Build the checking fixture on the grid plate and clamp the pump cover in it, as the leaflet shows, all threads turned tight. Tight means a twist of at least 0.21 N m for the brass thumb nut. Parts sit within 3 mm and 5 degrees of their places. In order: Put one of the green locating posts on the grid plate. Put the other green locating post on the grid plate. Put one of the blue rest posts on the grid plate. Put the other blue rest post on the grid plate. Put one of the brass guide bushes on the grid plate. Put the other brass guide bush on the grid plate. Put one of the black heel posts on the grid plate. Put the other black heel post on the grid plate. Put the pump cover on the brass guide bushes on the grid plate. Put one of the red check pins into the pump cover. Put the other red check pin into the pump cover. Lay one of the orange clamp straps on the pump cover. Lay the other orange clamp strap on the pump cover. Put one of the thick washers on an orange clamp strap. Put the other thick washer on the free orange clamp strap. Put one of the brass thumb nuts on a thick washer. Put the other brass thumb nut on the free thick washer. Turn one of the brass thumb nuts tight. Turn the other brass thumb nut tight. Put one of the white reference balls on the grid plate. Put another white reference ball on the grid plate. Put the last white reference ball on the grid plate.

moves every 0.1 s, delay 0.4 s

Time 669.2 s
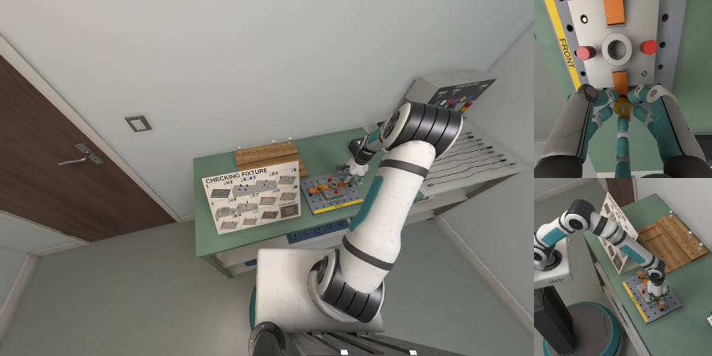C554 R606690385500600500563500578034t500475646i524492646m515520647r485520647l476492646e573557319

R500499499500448500500
R500499499500448500500
R500499499500448500500
R500499499500448500500
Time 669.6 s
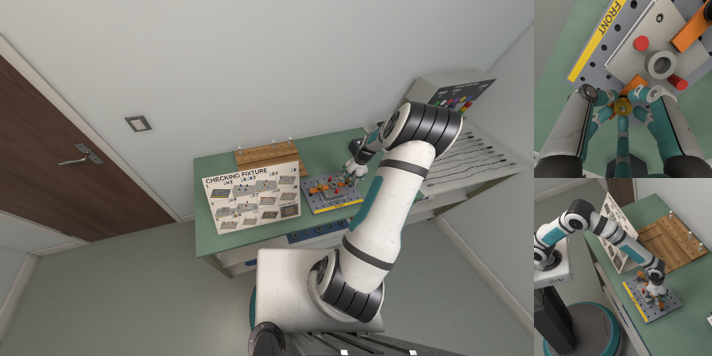C554 R606690385500600500489500599034t500475646i524492646m515520647r485520647l476492646e573557319

R499499499500448500500
R499499499500447500500
R500499499500447500500
R500499499500448500500
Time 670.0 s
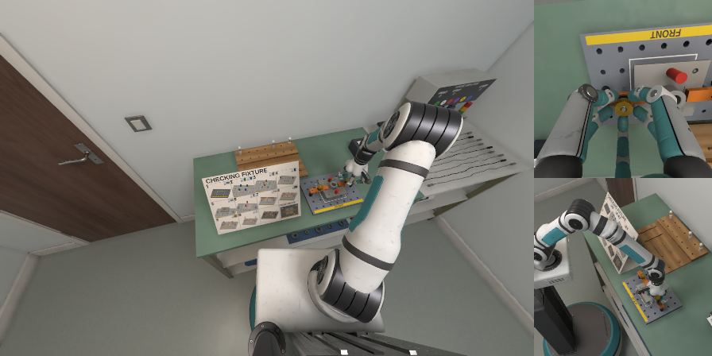C554 R606690385500600500428500569034t500475646i524492646m515520647r485520647l476492646e573557319

R500500499500448500500
R500500499500448500500
R500499499500458500500
R500499499500478500500
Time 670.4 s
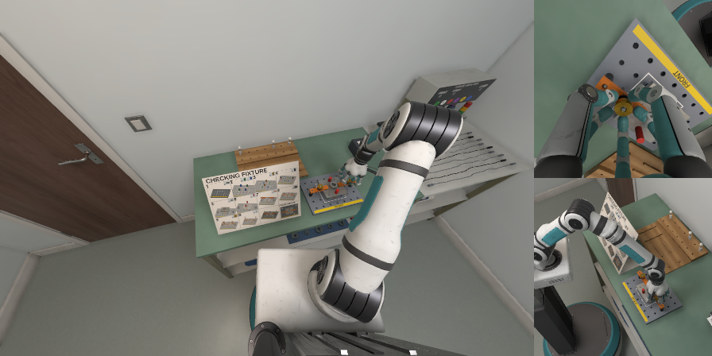C554 R606690385500600500401500487034t500475646i524492646m515520647r485520647l476492646e573557319

hold
hold
R500499499500501500500t500501500i499500500m499499500r501499500l500501500
R500499499500502500500t500504500i496501500m497496500r503496500l504502500
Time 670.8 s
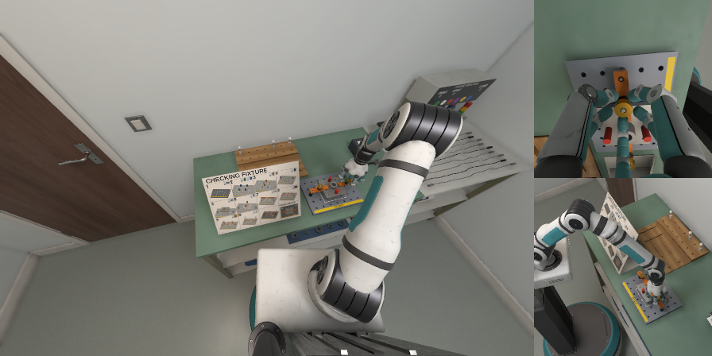C554 R606690385500600500430500429034t500475646i524492646m515520647r485520647l476492646e573557319

R500499499500505500500
R500499499500510500500t500504500i495501500r503496500l504501500
R500499499500526500500t500501499i498501499m498498498r502498498l502500499
R500499499500543500500t500504497i493502496m494493495r505493495l507502496
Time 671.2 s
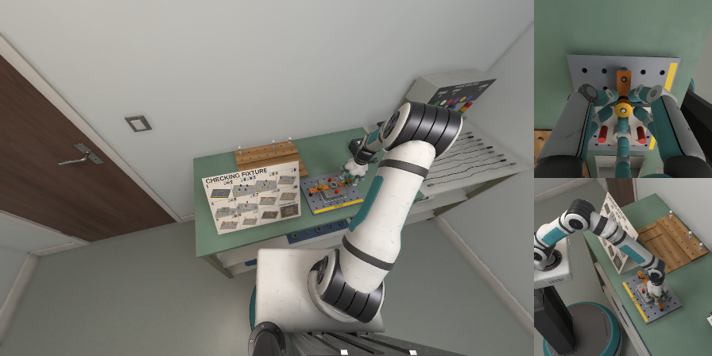C554 R606690385500600500438500421034t500475646i524492646m515520647r485520647l476492646e573557319

R500499499500551500500t500509495i487505492m490487491r509487491l513504492
R500499500500552500500t500512494i484506490m489485490r510484490l517505490
R500498500501552499500l516505491
R500498500501552499500t500510495r508485491
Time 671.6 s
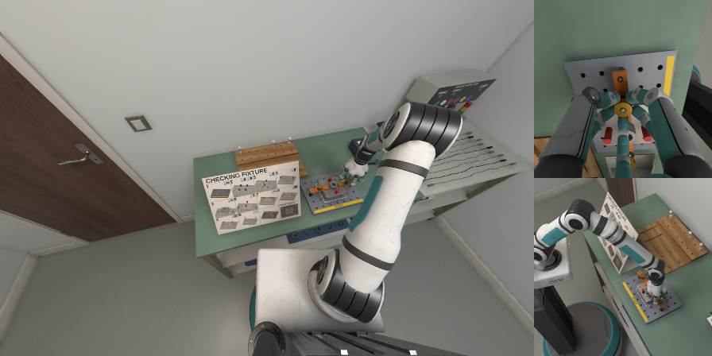C554 R606690385500600500424500436026t500479646i520493647m513517647r488518647l480494646e573557319

R500498500500552500500m488487491
R500498500500553500500
R500498500500553500500
R501498500500552500500
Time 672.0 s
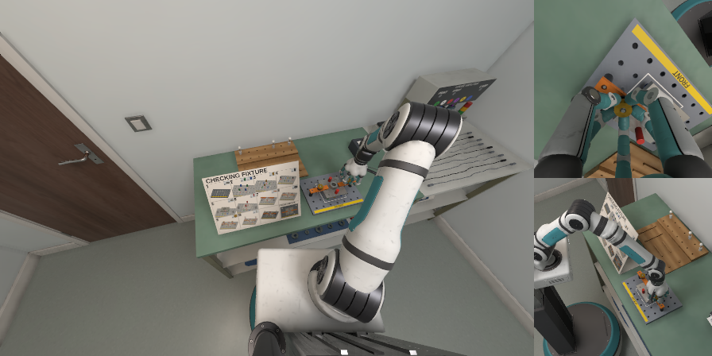C554 R606691385500600500400500507022t500481645i518494645m512515645r490516645l482494645e573557319

R501498499500552500500
R500498499501552499500
R500498500501553499500
R501498500500553500500
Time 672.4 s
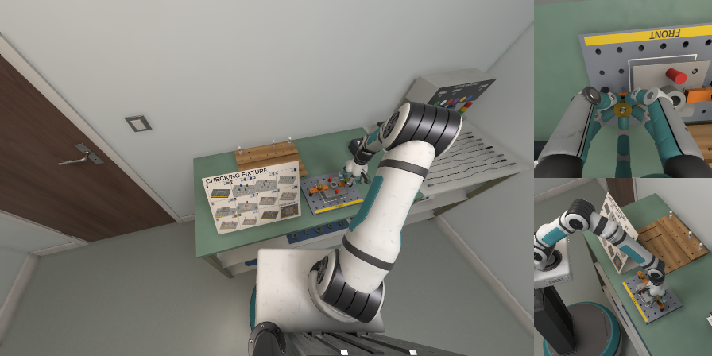C554 R606691385500600499435500576022t500481645i518493645m512514646r490516645l481494645e573557319

R501498499500552500500
R501498499500552500500t500511494i486506492m489488491r507485491l516504491
R500498499500552500500
R500498499500553500500
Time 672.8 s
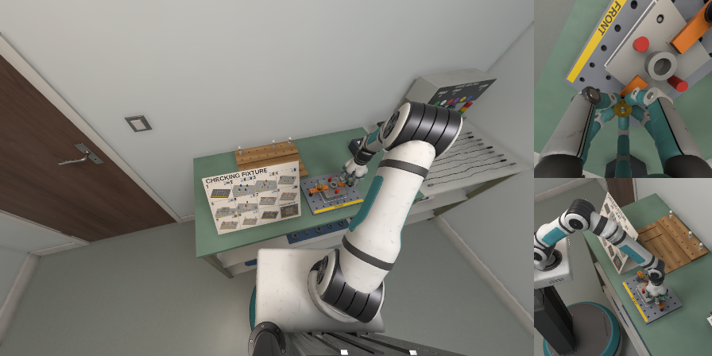C554 R606691385500600500509500600022t500481645i518493645m512514646r490516645l481494645e573557319

R500498499500553499500
R500498499500552499500
R500498499501552500500
R500498499501553500500
